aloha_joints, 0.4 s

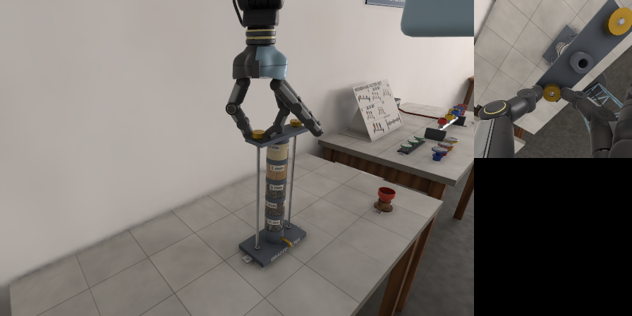R joints -20 46 -23 124 -129 -21 -92, 581 7 373, 0 0 -100, -69 -73 0, 26, tips 0 -28 176, 30 122 159, 0 21 178, -30 124 157. Torso joints 891. Base. Camera 107 344 568, 79 -46 -42, -51 -86 -2
[-0.356, 0.795, -0.399, 2.156, -2.246, -0.364, -1.608, 0.17, 0.000, -0.028, 0.176, 0.030, 0.122, 0.159, 0.000, 0.021, 0.178, -0.030, 0.124, 0.157, 0.891, 0.000, 0.000, 0.000]

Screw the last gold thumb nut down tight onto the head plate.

[-0.509, 0.853, -0.579, 2.157, -2.023, -0.475, -0.957, 0.06, 0.000, -0.011, 0.171, 0.030, 0.110, 0.168, 0.000, 0.000, 0.169, -0.030, 0.111, 0.167, 0.891, 0.000, 0.000, 0.000]
